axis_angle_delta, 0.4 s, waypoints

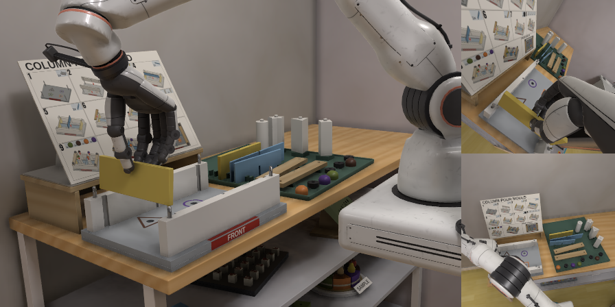R 538 346 179, 0 11 -99, 5 -99 -11, 7, tips 22 54 175, 30 83 177, 5 81 177, -17 80 173, -39 82 155. Base. Camera -218 1007 426, 60 -77 -23, -79 -61 -4

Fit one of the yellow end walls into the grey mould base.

position: 0.0 0.4 -0.8; rotation: 0.75 0.12 -0.65 0.7; gripper: 0.0; thumb: 0.1 1.2 -0.4; index: 0.0 -0.9 -0.3; middle: 0.0 -0.3 -0.1; ring: 0.0 -0.1 0.0; little: 0.0 0.0 0.0
base: 0.0 0.0 0.0
